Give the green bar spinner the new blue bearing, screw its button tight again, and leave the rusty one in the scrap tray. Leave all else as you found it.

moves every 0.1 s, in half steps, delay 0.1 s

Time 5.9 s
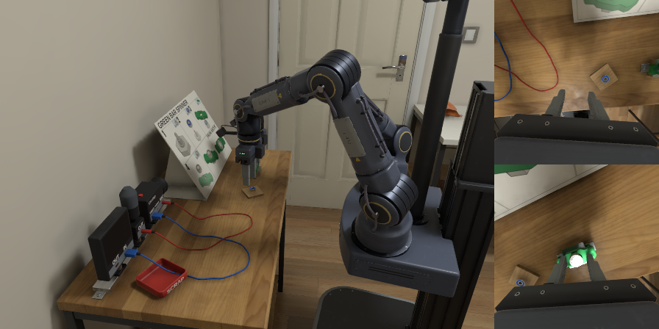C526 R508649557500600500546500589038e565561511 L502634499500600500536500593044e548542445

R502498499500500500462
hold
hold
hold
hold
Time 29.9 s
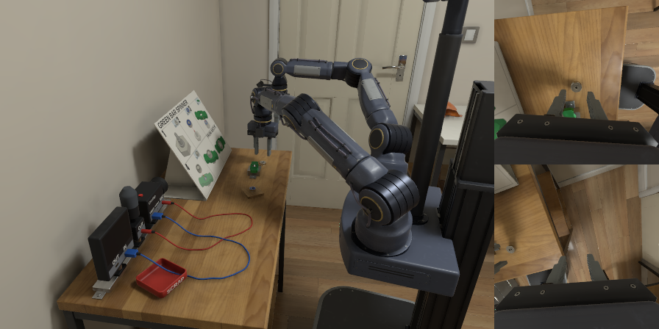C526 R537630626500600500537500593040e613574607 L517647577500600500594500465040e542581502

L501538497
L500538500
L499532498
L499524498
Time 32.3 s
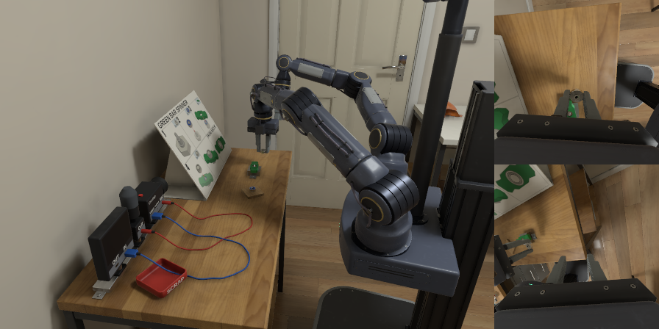C526 R535624616484590459534544584040e617591615 L517638570502600505594500465025e539568490

R493474394438498524500 L509438433545500482500
R490476381440500523500 L509444429554500479500
R487476373438500522500e527588516 L511450428562500476500
R488476369440500521500e519600512 L512456430569500474500
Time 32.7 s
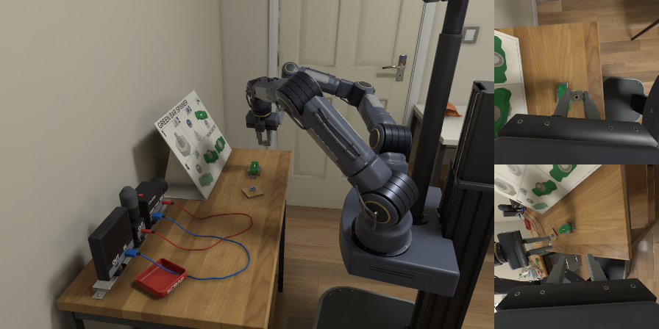C526 R533620597473566430524575561040e622600618 L519628559512594532594500465025e533557465

R485478365441500520500e511604507 L510460431573502472500e468520329
R482482369448500520500e500598500 L509466440573502472500e459552345
R481484379453500518500 L506470451571500473500e446590362
R480488393458500514500 L504476463569500472500e436630376
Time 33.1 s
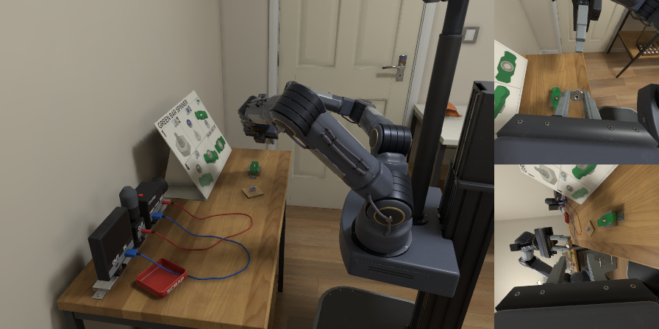C526 R530615570466529411511596527040e625620619 L521620545527564572593500464025e527559431

R480490401466500512500 L502476470567500474500
R482494417476500510500 L500476481560500479500
R485496431486500507500 L500480487553500482500
R489498455492500503500 L500488494537500485500
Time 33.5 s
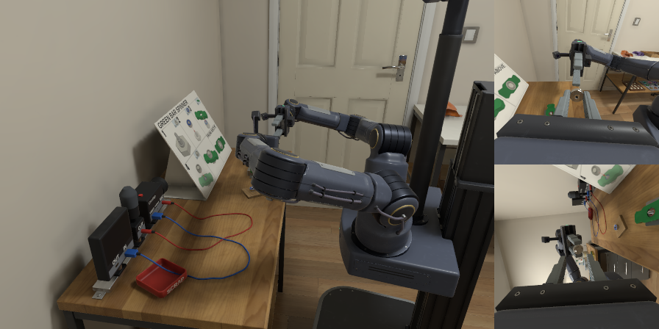C526 R525613549465502406501600501040e619636617 L521615539535517592594500465024e513595408

R492498471 L501492496524500490500
R497498486 L502494499513500495500
L502498499
hold
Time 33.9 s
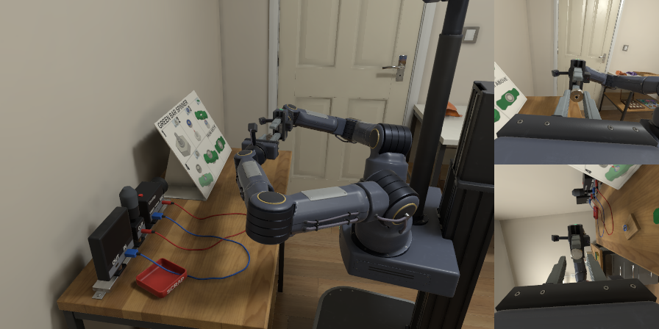C526 R523613544465500406501600499040e617637617 L521613539535500594594499465024e512607406

R502500499
hold
hold
hold
R502500499 L502498499
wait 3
R495498487
R491498475
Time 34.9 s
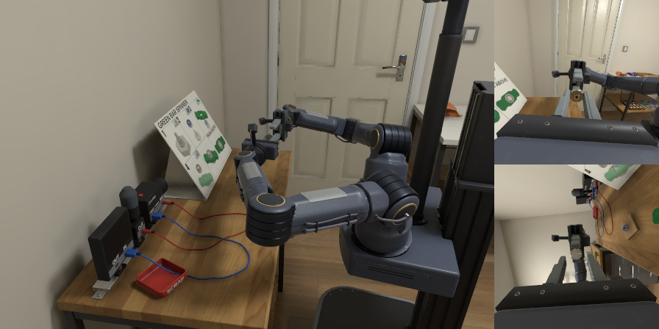C526 R523613544465500406501600499040e617637617 L521613539535500594594499465024e511607406

R491500467
R493500473
R495498479
R497498486500500500460
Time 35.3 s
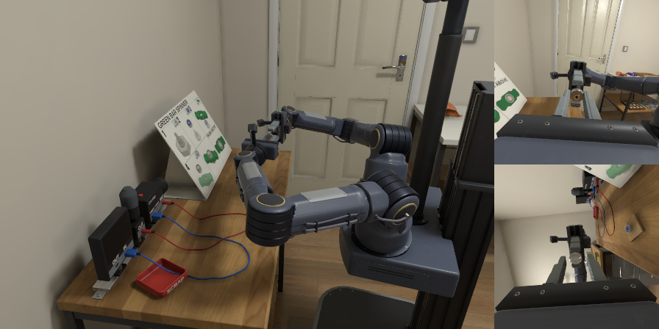C526 R521614539465500406501600499040e613637616 L521613539535500594594499465024e511607406

R499498492
hold
hold
hold
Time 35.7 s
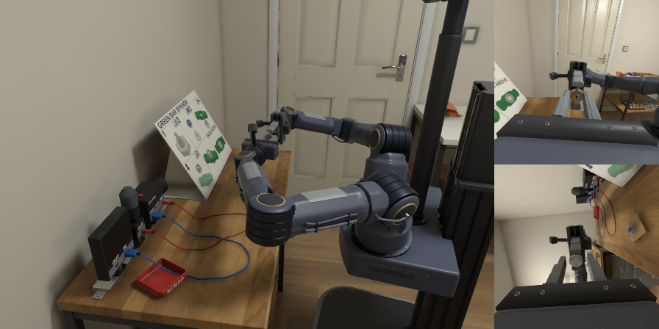C526 R521613537465500406501600499037e612637616 L521613539535500594594499465024e511607406

hold
hold
L502498499
hold
hold
L502498499500500500516
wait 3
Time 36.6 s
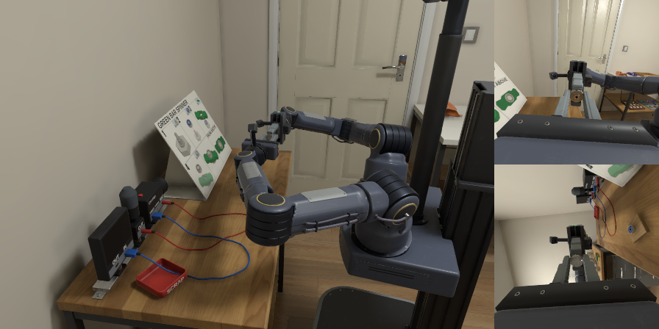C526 R521613537465499406501600499025e612637616 L521614539535500594594499465024e511607407

hold
hold
R503498503 L500498494
R506498513 L497498486
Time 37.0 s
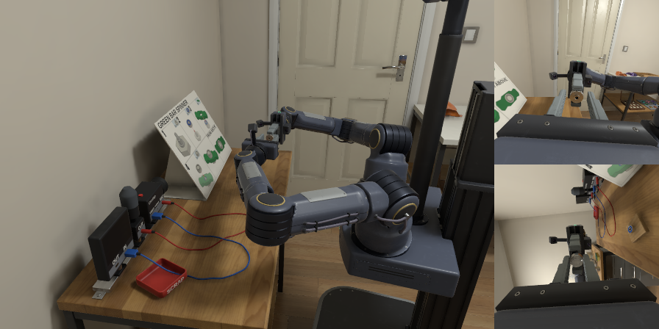C526 R521614537465500406501600499025e612636616 L521614539535500594594499465040e511607407

R510498528502500499500 L491500475
R514500546504500499500 L486502467496500501500
R518504564511500496500 L481504464489500504500
R519510578524500490500 L479508471475500507500
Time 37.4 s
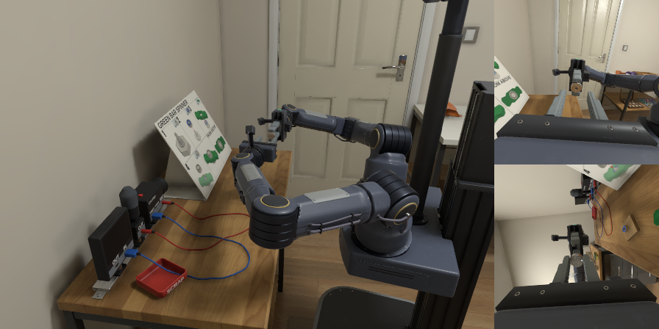C526 R523614546465503407502600503025e617635617 L518614533535504593594499465040e514604402

R517516591538500482500 L479518488459500510500
R514524601553500475500 L479526507443500513500
R508530603560502473500 L481530526436498516500
R504534602568502470500 L482532540431496520500
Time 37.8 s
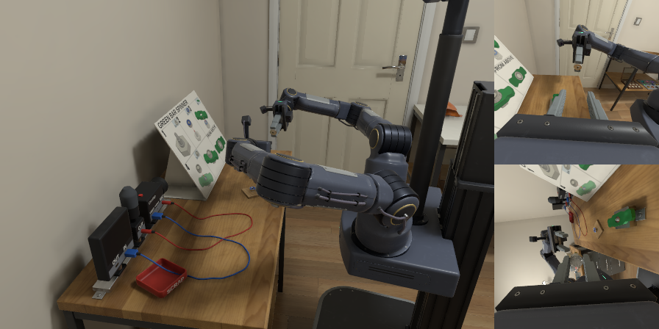C526 R526618564467534412516594530025e621620619 L514618533534534588594495466040e518584407

R501538599570504469500 L484536552427496521500e528396641
R499540594572504469500 L486538558425494522500e522432653
R498542585572506469500 L486542558427492521500e520462660
R498544579572506471500 L491546558428492523500
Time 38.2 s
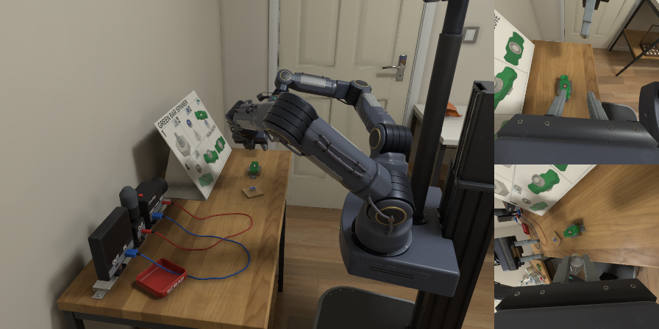C526 R526627586480581445537558572025e615592615 L510627545521581554596493473040e525560442

R498546573573506472500 L492548556428492523500
R496548563567506474500 L496552548432494524500
R497544547558504478500 L495550535441494520500
R500540530543502485500 L498546520458496514500
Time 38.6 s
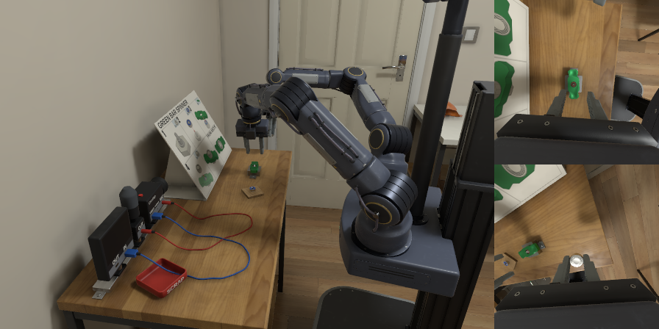C526 R526637600496599487547514587025e607581610 L509637555505599513598498480040e532564475

R499534515529502492500 L501540510472496510500
R499524504514502497500 L501530502
R500516500 L503520501
L501510497
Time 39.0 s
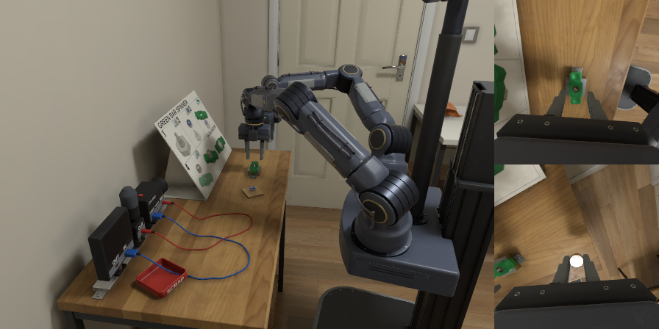C526 R526643602500600500548500587025e604580608 L508643557500600500598500482040e534568484

hold
R501498497
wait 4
R501496496
hold
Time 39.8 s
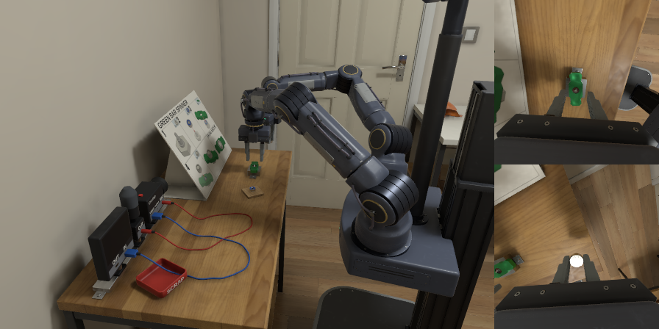C526 R526643602499600500548500588025e604580608 L509644557500600500598500482040e534568484

hold
hold
L499508498499496503503
L499518496499490503500
L501524496500488500500
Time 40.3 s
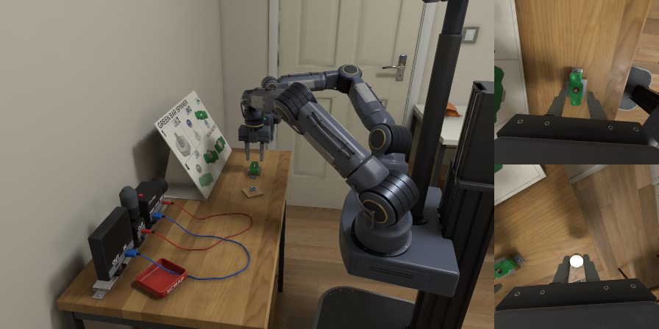C526 R526643602499600500548500588025e604580608 L508644557500600500598500483040e534569485

L501526496502488499500
L501524496500492500500
L501520497
hold
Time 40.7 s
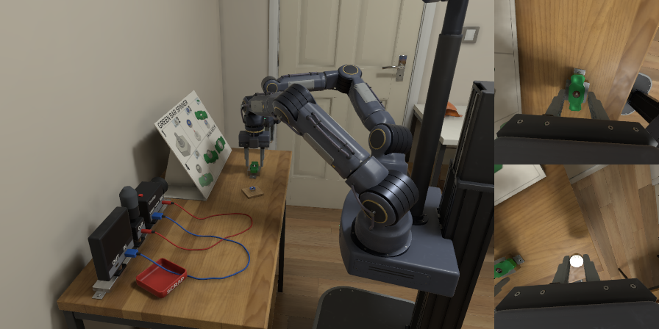C526 R525643602499600500548500588025e604580608 L508650557500600500600500490043e533570485

L501502497
hold
L501498497500500500460
L501498497500500500460
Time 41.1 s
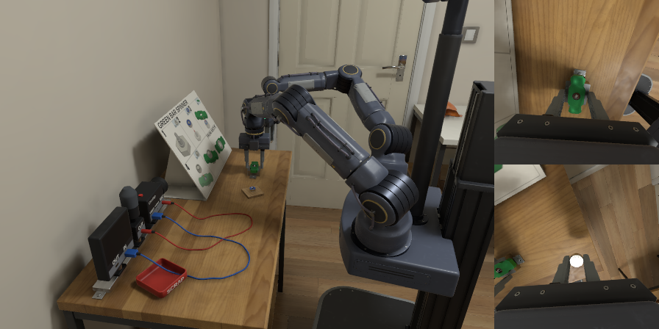C526 R526643602499600500548500588025e604580608 L508651557500600500600500491043e533570486

L501498497502500499460
L501498497502500499465
hold
hold
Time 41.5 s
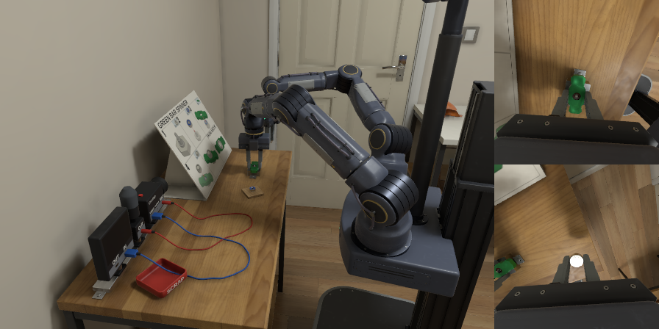C526 R525643602499600500548500588025e604580608 L508651557500600500600500491030e533570485

hold
hold
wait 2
L501486497
L499474496
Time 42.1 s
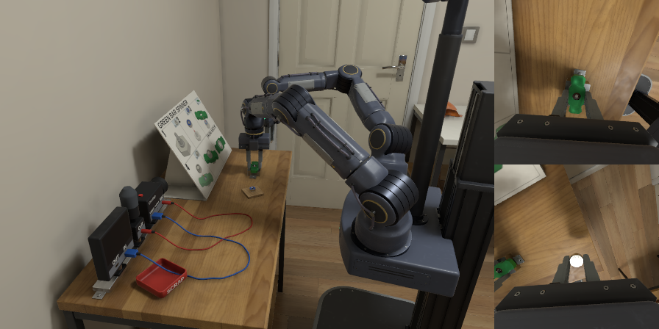C526 R526643602499600500548500588025e604580608 L508651557500600500600500491030e533570485

L490462489
L479462476
L454476453
L435496434
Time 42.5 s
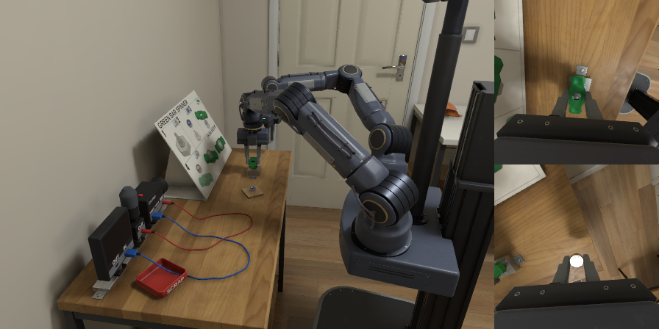C526 R526643602499600500548500588025e604580608 L506645555500600500600500491030e533568483

L427518426
L435532434
L463546460
L485550482
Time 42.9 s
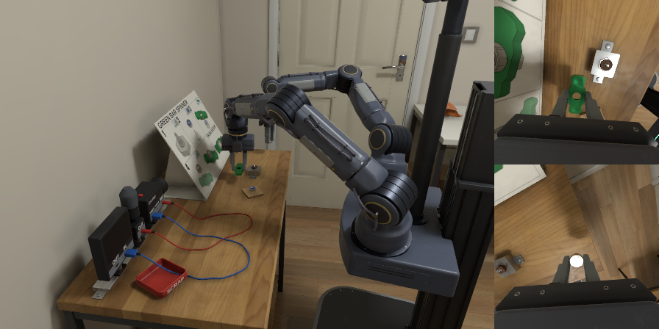C526 R525643602499600500548500588025e604580608 L491649541500600500600500491030e526569474

L501540496
L502524499501500502512
L501510497
hold
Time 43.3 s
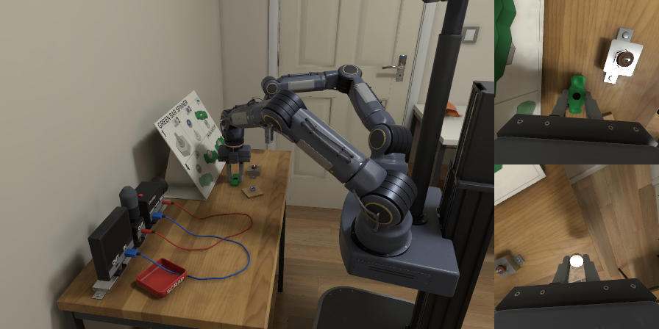C526 R526643602499600500548500588025e604580608 L490656540500600500600500491030e525571474

L501498497
hold
hold
hold
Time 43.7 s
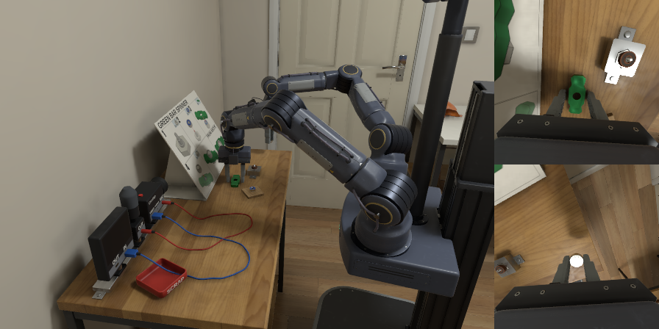C526 R526643602499600500548500588025e604580608 L490656540500600500600500491042e525571474

hold
L501476497
L504454501500500500493
L521438518
L544442540
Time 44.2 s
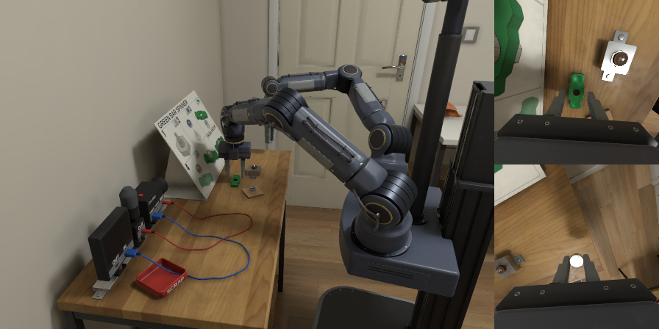C526 R525643602499600500548500588025e604580608 L492649541500600500600500491036e527568474

L565460560
L575486569
L565514560
L546528541
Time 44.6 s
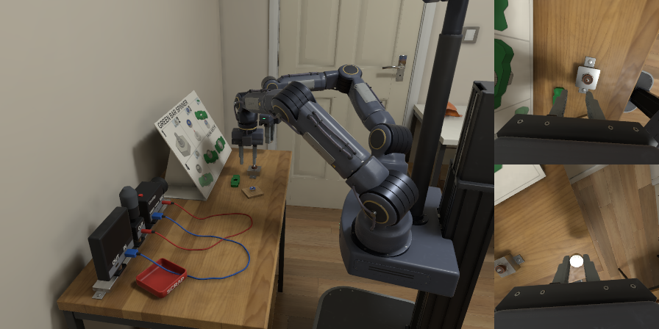C526 R526643602499600500548500588025e604580608 L504645553500600500600500490035e532567480

L524530519
L510526505
L501516497
hold
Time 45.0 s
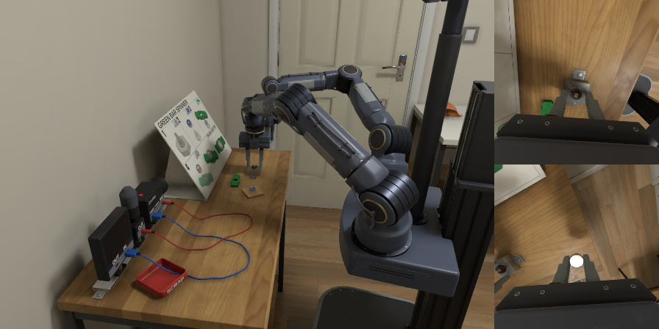C526 R525643602499600500548500588025e604580608 L508651557500600500600500491035e534570486

hold
L501498497500500500465
hold
hold
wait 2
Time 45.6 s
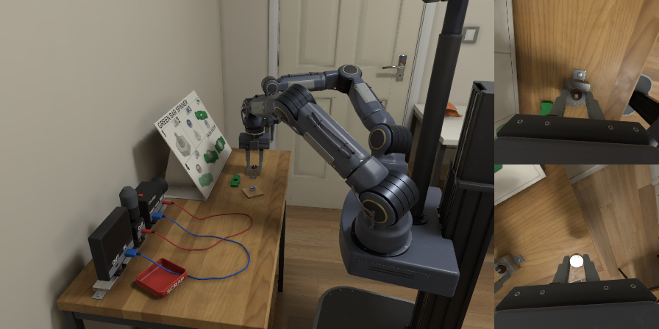C526 R526643602499600500548500588025e604580608 L508651557500600500600500491032e534570486

hold
hold
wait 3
L501486497
L501472497
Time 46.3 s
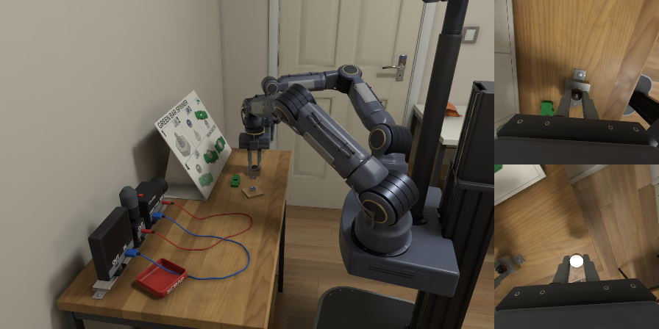C526 R525643602499600500548500588025e604580608 L508650557500600500600500491020e534570485

L499454490e498490488
L491448475
L478458442
L467480412
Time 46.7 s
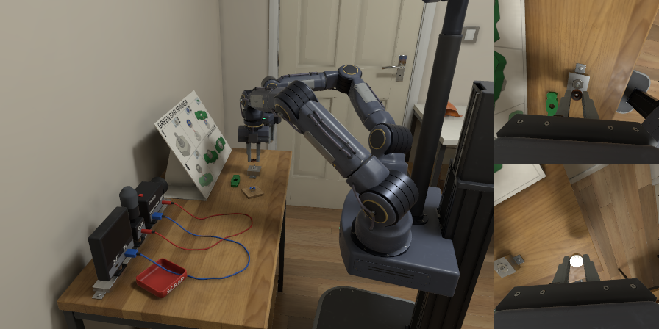C526 R526643602499600500548501588025e604580608 L506641552500600500600500491020e533565479

L459494396
L459496394
L459498394
L459498394
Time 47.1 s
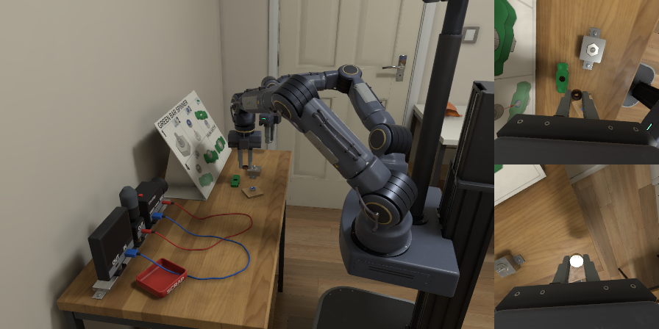C526 R526643602499600500548500588025e604580608 L497641530500600500600500491020e531558463

L459498396
L458498392
L459498394
L459498396
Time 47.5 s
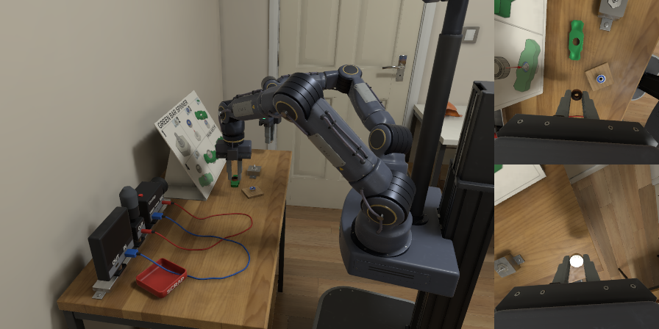C526 R526643602499600500548500588025e604580608 L490641512500600500600500491020e531556452

L459498394
L460500397
L459500396
L458498392
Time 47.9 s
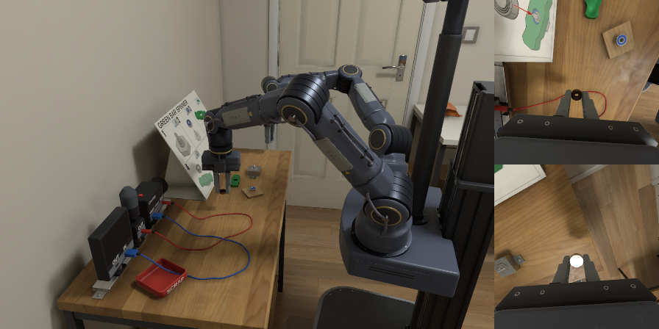C526 R525643602499600500548500588025e604580608 L479641488500600500600500491020e532554436

L459498394
L457498396
L459500394
L459498394
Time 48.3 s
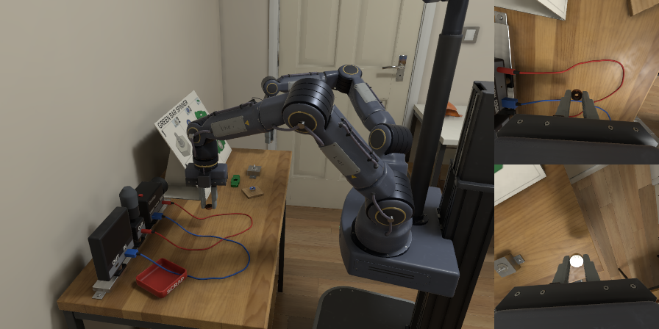C526 R525643602499600500548500588025e604580608 L470641466500600500600500491020e533554427

L459498396498502501500
L456498392
L460500397
L460498397
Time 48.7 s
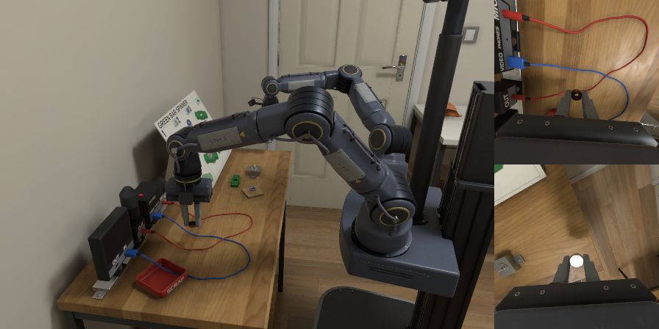C526 R525643602499600500548500588025e604580608 L462641448500600500599500490020e532556422

L459498394
L459500396
L461508401
L468516414
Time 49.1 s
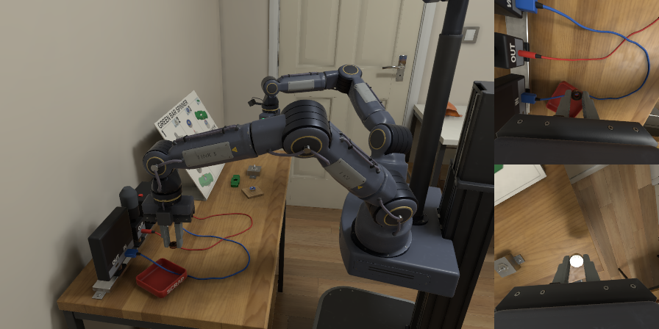C526 R525643602499600500548500588025e604580608 L453641426500600500599500490020e529561416

L476516436
L486512458
L493506481
L500502494
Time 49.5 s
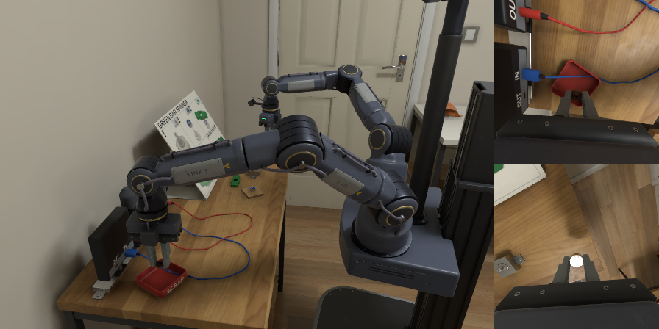C526 R525643602499600500548500588025e604580608 L448644414500600500599500490020e525568412

hold
hold
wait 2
L499516498
L497534497
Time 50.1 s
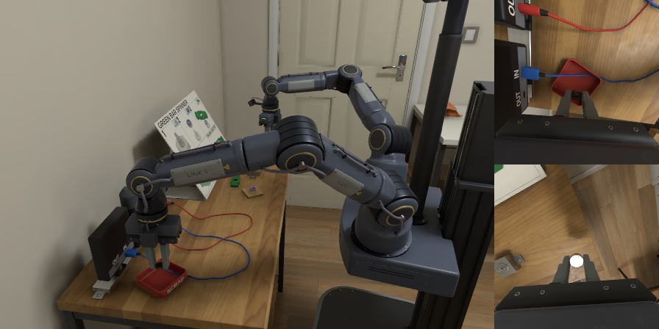C526 R525643602499600500548500588025e604580608 L448644414500600499599500490020e525568412

L497546497e487524488
Re495508504 L497544499503500501500e490522489
L502534499e492516494
L502522499500500500513e494510500
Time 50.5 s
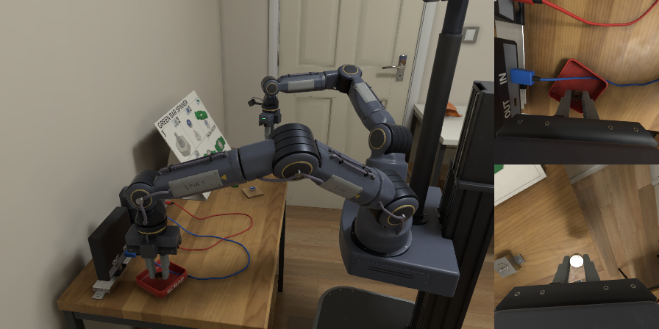C526 R525643602499600500548500588025e604580609 L447652414500600500599500490020e523572411

L502508499
hold
hold
hold
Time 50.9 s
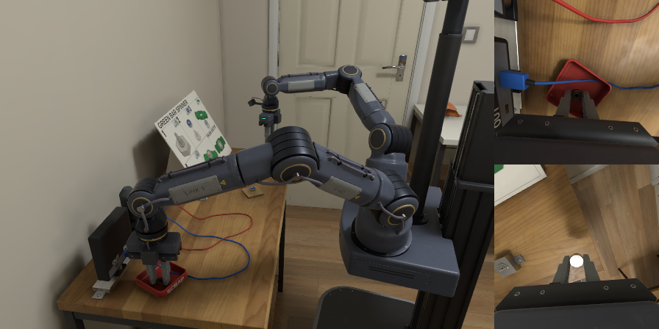C526 R525643602499600500548500588025e604581609 L447656414500600500599500490033e522573411

hold
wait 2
L502478499
L503456503500500500503
L510434518
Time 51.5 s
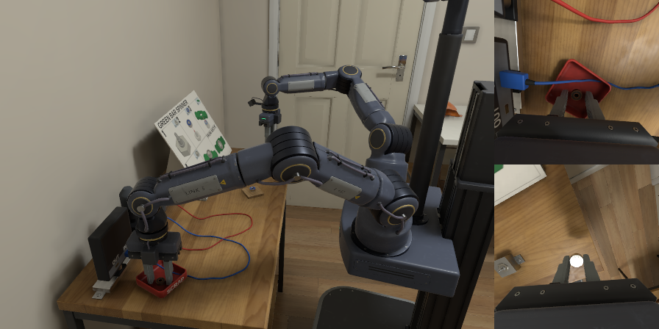C526 R525643602500600500548500588025e604581609 L447653414500600500599500490033e523571411

L521430537
L538448565
L549480585
L553498596
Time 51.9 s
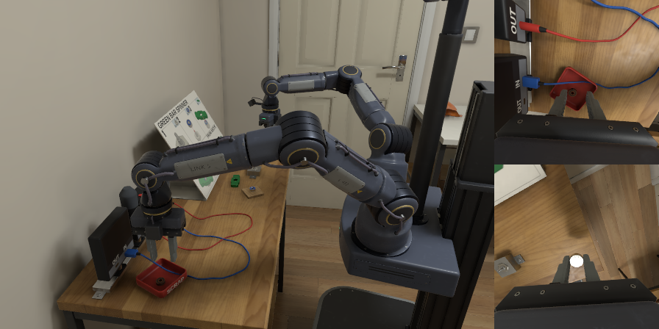C526 R525643602500600500548500588025e604581609 L453642423500600500599500490036e529562414

L553498596
L553498596
L555498597
L554500595
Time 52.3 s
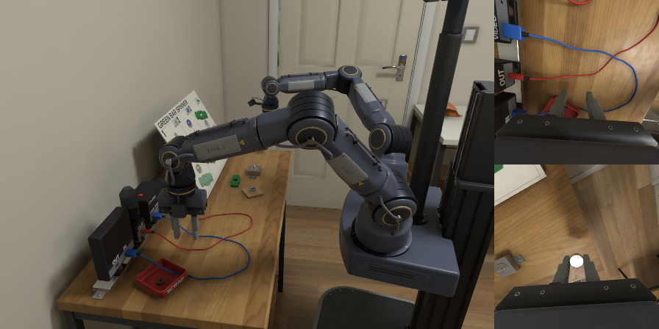C526 R525643602500600500548500588025e604581609 L464642443500600500599500490036e534555420

L555500597
L552498594
L553498598
L553498596
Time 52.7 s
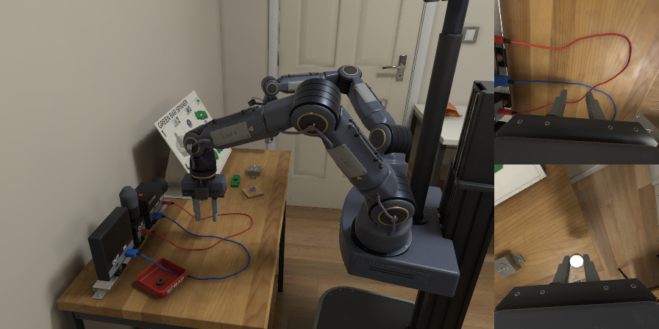C526 R525643602500600500548500588025e604581609 L473642461500600500599500490036e536552424

L555498597
L554498595
L555500597
L553500596
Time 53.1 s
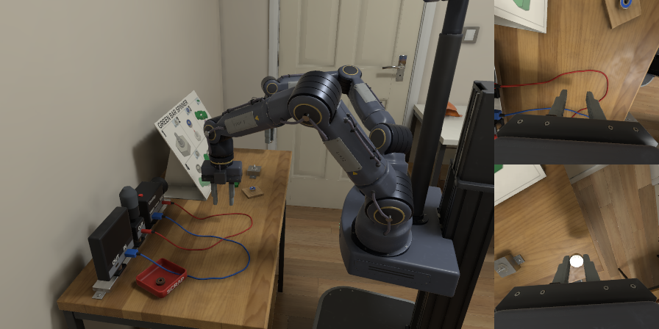C526 R525643602499600500548500588025e604581609 L486642483500600500599500490036e536550434

L553498596
L554498595e489508548
L554500595
L551510590
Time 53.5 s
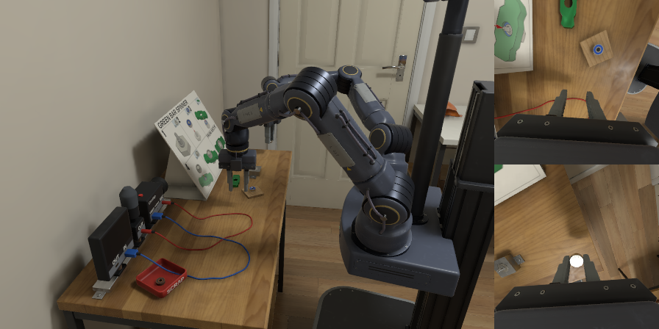C526 R525643602499600500548500588025e604581609 L497642503500600500599500490036e535551444

L545518582
L532520556
L521516535
L509508514
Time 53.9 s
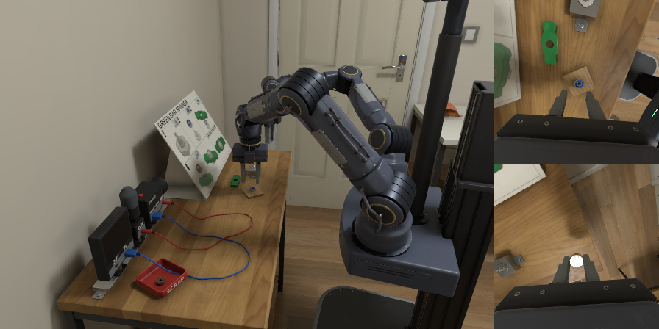C526 R525643602499600500548500588025e604581609 L505646518500600499599500490036e533553453

hold
L501498497
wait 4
L499498496
hold
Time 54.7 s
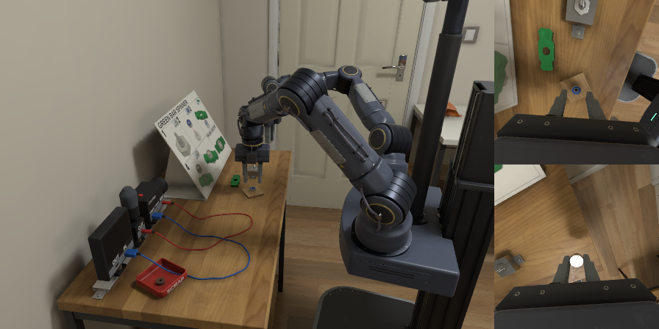C526 R526643602499600500548500588025e604581609 L505646519500600500599500490036e533554454

hold
hold
L501516497500500500497
L501530496
